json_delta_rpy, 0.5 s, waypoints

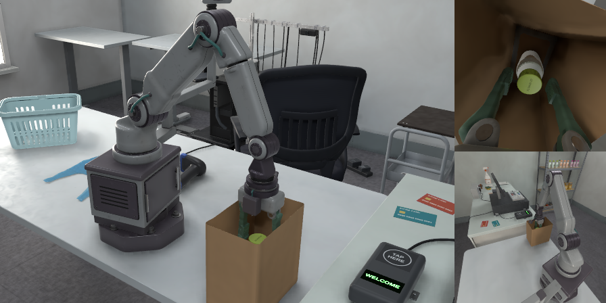R 369 -122 135, -1 0 -100, 97 -23 -1, 62. Camera 618 -921 699, -34 85 -40, 92 38 1

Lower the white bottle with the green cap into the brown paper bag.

{"arm": {"position": {"x": 0.8, "y": 0.4, "z": 100.6}}}
